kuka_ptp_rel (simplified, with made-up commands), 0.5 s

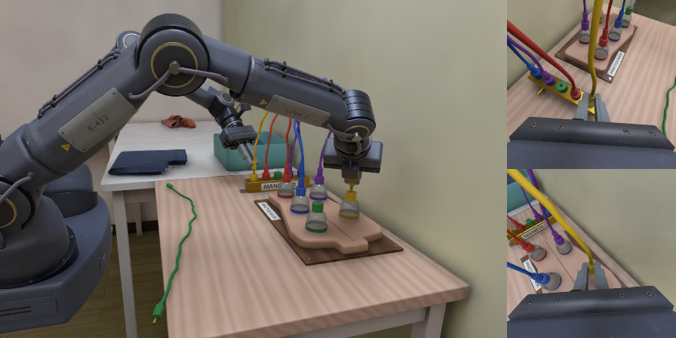R joints 2 51 -2 56 26 51 -75, 716 -137 130, 41 58 -70, 81 -58 0, 11. L joints 25 37 16 86 21 47 -94, 577 198 91, 29 -65 -70, -91 -42 0, 11. Torso joints 435. Base. Camera 291 -810 363, 27 93 -27, 96 -27 1

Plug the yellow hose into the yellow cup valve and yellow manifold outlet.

R: PTP_REL {A1 0.26, A2 1.98, A3 -0.14, A4 0.23, A5 -0.49, A6 -1.74, A7 -0.75}
R: GRIP(0.0)
L: PTP_REL {A1 0.07, A2 2.42, A3 -0.42, A4 0.18, A5 -0.64, A6 -2.29, A7 -0.98}
L: GRIP(0.0)
